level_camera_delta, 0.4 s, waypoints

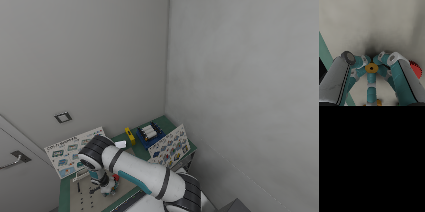R -360 1009 271, 8 100 1, 45 -5 89, 19, tips 0 -18 145, 17 -6 146, 10 14 146, -11 14 146, -17 -5 146. Base. Camera 1033, 0 60 80, 100 0 0

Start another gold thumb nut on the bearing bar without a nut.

R501487499499500501485t500511494i483506490m490487492r511486491l517505490 B500500500
